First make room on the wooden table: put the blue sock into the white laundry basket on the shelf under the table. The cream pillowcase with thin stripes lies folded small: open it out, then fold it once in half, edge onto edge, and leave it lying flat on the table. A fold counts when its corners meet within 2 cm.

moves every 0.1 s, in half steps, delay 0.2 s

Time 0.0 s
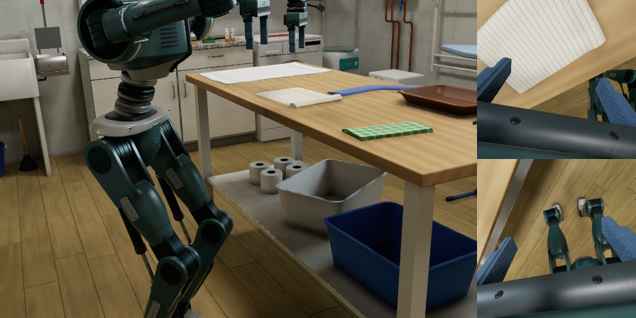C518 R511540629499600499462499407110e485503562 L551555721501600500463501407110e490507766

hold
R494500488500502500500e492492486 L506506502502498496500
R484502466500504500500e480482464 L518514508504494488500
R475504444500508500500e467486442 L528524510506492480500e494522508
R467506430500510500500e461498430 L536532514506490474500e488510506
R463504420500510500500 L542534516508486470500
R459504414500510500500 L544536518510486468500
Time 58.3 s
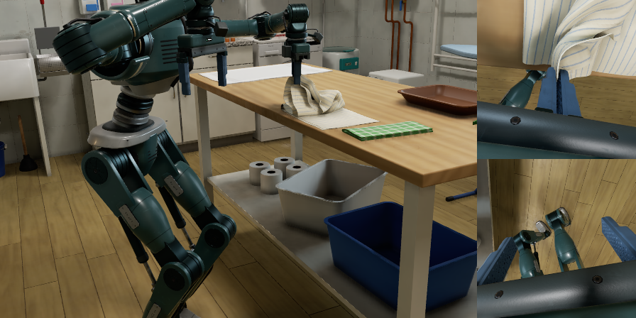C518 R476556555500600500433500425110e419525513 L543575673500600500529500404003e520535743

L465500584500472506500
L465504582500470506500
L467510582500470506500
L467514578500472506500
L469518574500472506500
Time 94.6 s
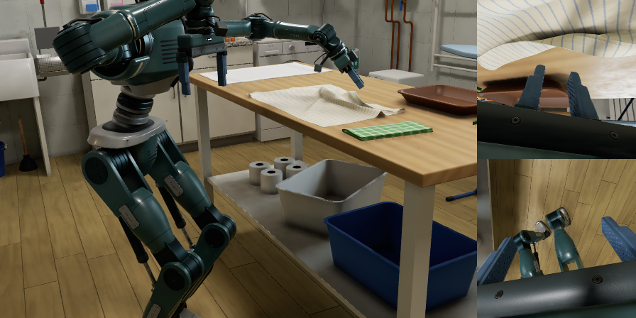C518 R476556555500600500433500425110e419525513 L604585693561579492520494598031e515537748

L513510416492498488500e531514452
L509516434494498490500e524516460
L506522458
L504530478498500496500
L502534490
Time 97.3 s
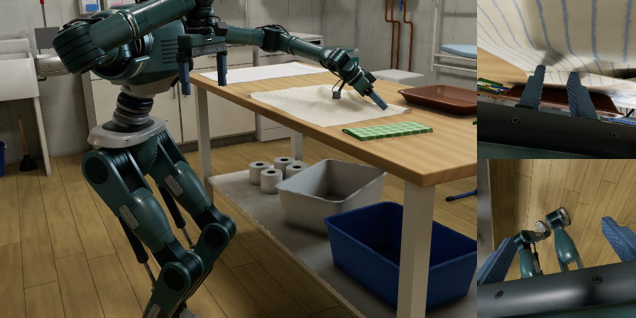C518 R476556555500600500433500425110e419525513 L617597666571570488517500599030e528545728

L544500506e510496472
L542500506e512496468
L542500506e510502466
L542500506e508502464
L540500506500500498500e510502462
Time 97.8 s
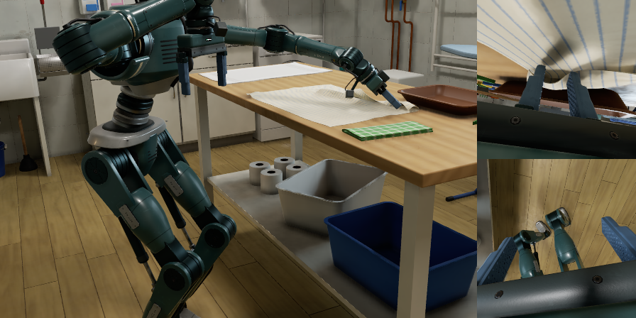C518 R476556555500600500433500425110e419525513 L629597668571570488517500599030e531545720

L526488504
L508476502
L484456502
L466444502
L464448502
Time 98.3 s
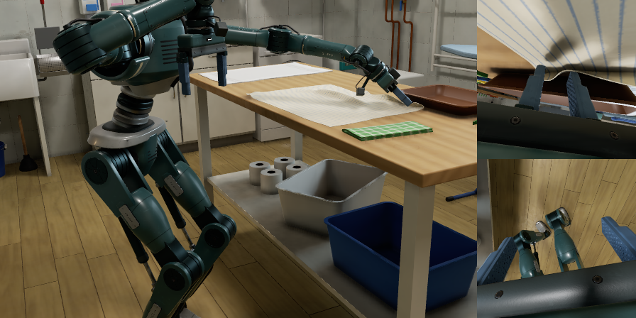C518 R476556555500600500433500425110e419525513 L637594669571569488517500599030e533544713

L474460500
L486480498
L496494500
hold
hold
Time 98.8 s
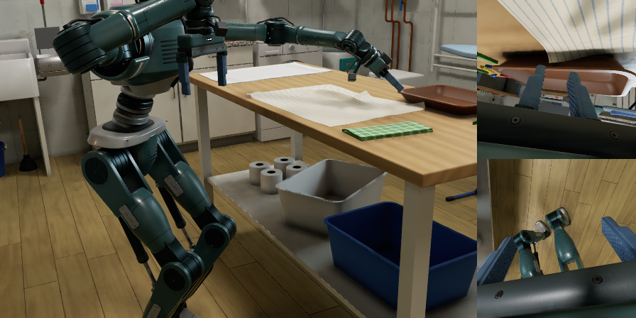C518 R476556555500600500433500425110e419525513 L629583669571569488517500599030e531539722

R520502504504504502460 L494500510496506504530
R544506508508506502460 L486498522494512508500
R564510517512510504460 L478502536492518508500
R574514527514514506461 L468508544490522508500
R576518543514516508500 L457510556488526506500
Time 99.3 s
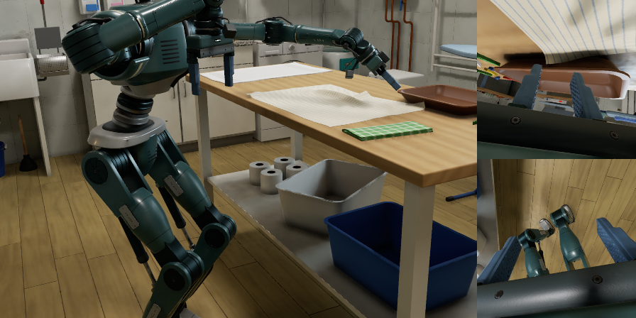C518 R483556556499600504431502428094e423525513 L627583673568571481523504597043e529539726

R575520557514516508500 L447510563488528502500
R571516567514516508500e578498527 L439506567490526500500
R567516571514518510500 L431504567494524498500
R569518571512520510500 L423504565498524496500
R571520567512520508500 L421504561502524496500
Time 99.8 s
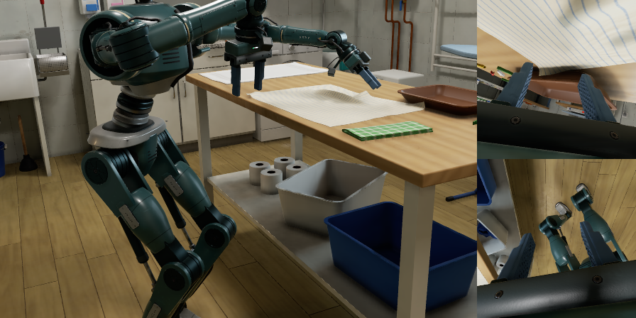C518 R503561570492598519420505440060e445526519 L613585689558571460544513589060e517540746

R573522563510518506500 L417504557506524498500
R573524563508518506500 L415506555508522500500
R573524565508520506500 L413506555510520500500
R571524565506520506500 L413506555512518502500
R569526567506520504500 L413504555514516504500
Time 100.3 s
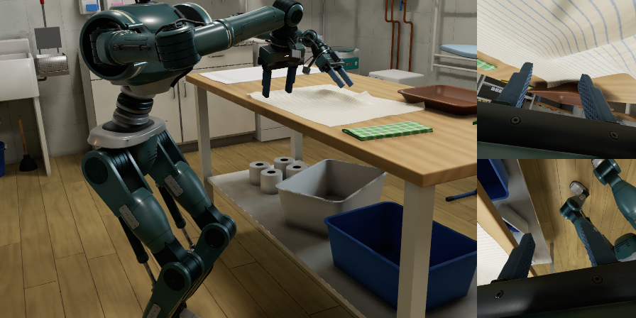C518 R523567589488595530410503456060e466528531 L591586706551571452562508578060e497535763

R567528567506522504500 L411504555514516504500e426470527
R567528567504522504500 L411502553516514504500e422476523
R567530569504522502500 L411500553516512504500
R565532571504522500500 L409502551516512506500
R565532567504522500500 L406504547516512508500
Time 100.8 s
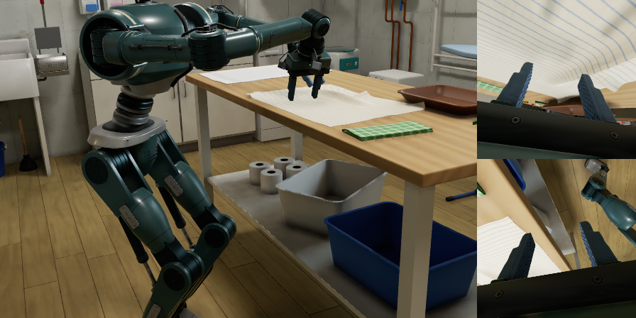C518 R542574607489592537403499475060e481532549 L566586721543578455573499569060e476527772

R561532563502522500500 L404502545518512510500
R551530557502520498500 L404502545522512512500
R538522546502518498500 L406500543524512514500e432474493
R528518532500514498500 L410500541526514516500e444472489
R516524516 L420500539526514516500e456468486
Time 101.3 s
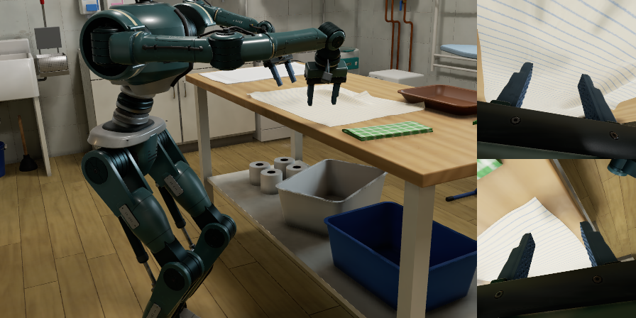C518 R558583625496591541400498494060e490535571 L540587734532589467580493560060e455518773

R506534506 L428500539528514518500e470466486
R500538500 L434498537526514518500e478470486
R500538500 L440498535524514520500e484472488
R500536498 L448498531522514518500e490478490
R500538500 L456498526518512516500
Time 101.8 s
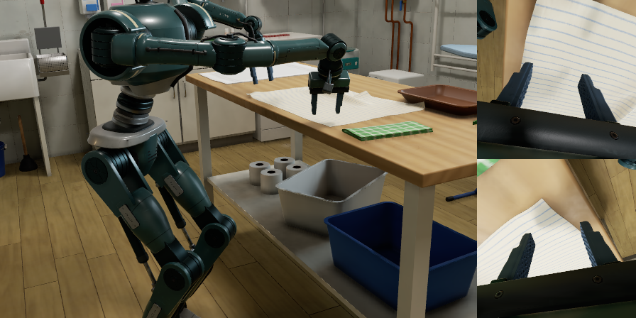C518 R560591628499591541400499499060e492539578 L520587745515598487588493547060e442510769

R500536500 L466498518512508514500
R500532500 L478502512508506510500
R500520500 L488516506
R498518498 L496530502
R492518492 L504536500500500502500
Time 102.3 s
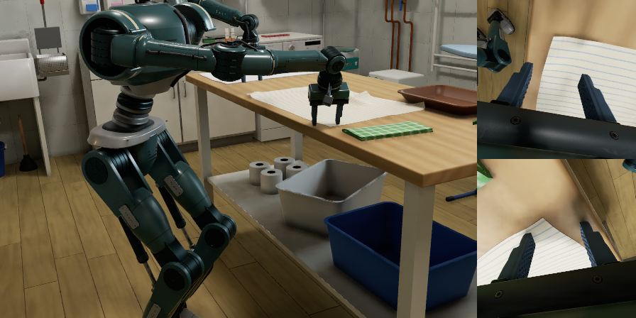C518 R560599628500591541400500499059e491543579 L510587750502600500592498538060e441505767

R482518484 L504534500
R474518476 L502520500
R470518472
R476516476
R482512480
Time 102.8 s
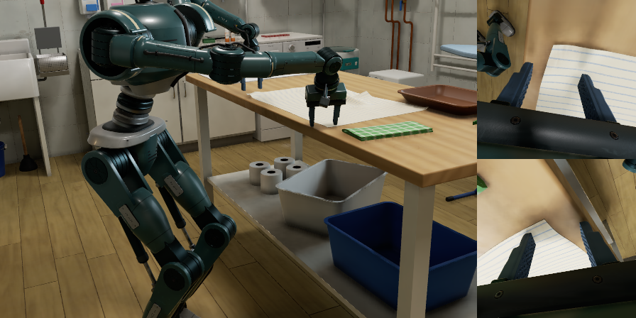C518 R558599626501591542400501499059e490544573 L510594751501600500592499538060e444506768

R490498486498500504500
R496482494
R508470508498500500500 L500500500
R518466520
R524478522500500498500
